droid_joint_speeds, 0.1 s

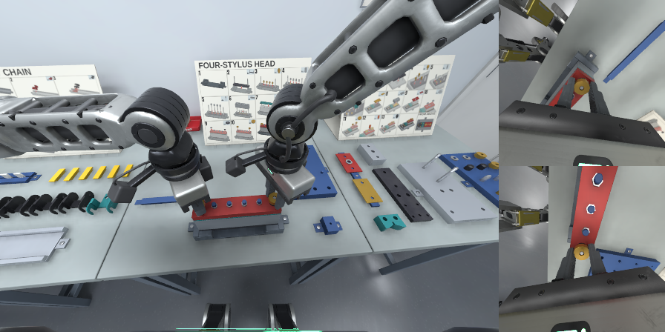R joints 142 3 -140 124 -47 36 133, 316 -57 984, 0 0 -100, 87 49 0, 25. L joints 86 41 -86 132 89 -94 -148, 301 114 985, 0 0 -100, 86 50 0, 27. Torso joints 438. Base. Head 0 48. Camera 119 0 1310, 67 0 -74, 0 -100 0

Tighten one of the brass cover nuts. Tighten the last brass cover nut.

[0.00, 0.00, 0.00, 0.00, 0.00, 0.00, 0.00, 1.00, 0.00, 0.00, 0.00, 0.00, 0.00, 0.00, 0.00, 1.00, 0.000, 0.000, 0.000, 0.00, 0.00, 0.00]
